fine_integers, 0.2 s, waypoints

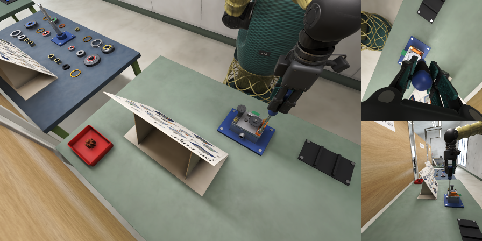R 749 74 276, 0 2 -100, 100 5 0, 30. Base. Camera 1121 -19 674, -44 -29 -85, -43 90 -8
74851,7428,27640,-21541,-22723,-207,3037,0,0,0

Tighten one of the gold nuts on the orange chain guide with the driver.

74758,7458,27527,-26185,-17199,-44,24,-20,9,-1
